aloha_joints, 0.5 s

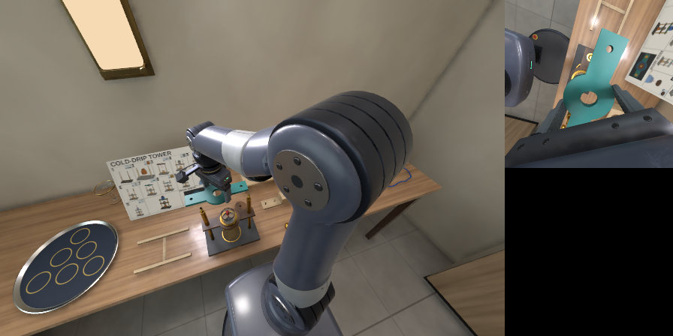R joints -21 13 98 0 68 74, 392 131 317, 0 0 -100, 80 60 0, 86. Torso joints 536. Base. Camera 17 129 803, 66 -22 -72, -31 -95 0
[-0.373, 0.229, 1.719, 0.001, 1.189, 1.300, 0.78, 0.536, 0.000, 0.000, 0.000]

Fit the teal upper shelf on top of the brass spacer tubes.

[-0.338, 0.195, 1.818, 0.000, 1.126, 1.264, 0.68, 0.536, 0.000, 0.000, 0.000]
